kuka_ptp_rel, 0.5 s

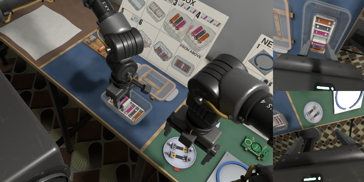R joints 115 35 -114 128 -71 11 -8, 429 -234 181, 0 0 -100, 15 -99 0, 110. L joints 95 4 -115 106 -66 -6 -70, 457 51 41, 9 2 -100, -98 -16 -9, 49. Torso joints 782. Camera 90 -334 825, 44 39 -81, 74 -66 9

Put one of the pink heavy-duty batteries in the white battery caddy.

R: PTP_REL {A1 -0.01, A2 -0.01, A3 -0.01, A4 -0.05, A5 0.00, A6 0.01, A7 -0.04}
L: PTP_REL {A1 -1.45, A2 0.54, A3 0.10, A4 -3.63, A5 1.03, A6 4.08, A7 -4.03}
L: GRIP(39.5)
